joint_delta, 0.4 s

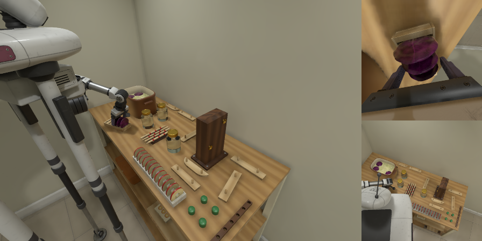R joints -69 98 111 140 111 94 21, 544 106 854, 3 42 -91, -100 7 0, 90. Torso joints 665. Base. Camera -151 -748 1456, 75 40 -53, 44 -90 -4

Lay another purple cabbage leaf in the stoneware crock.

R501499504499503499499492 B500500500
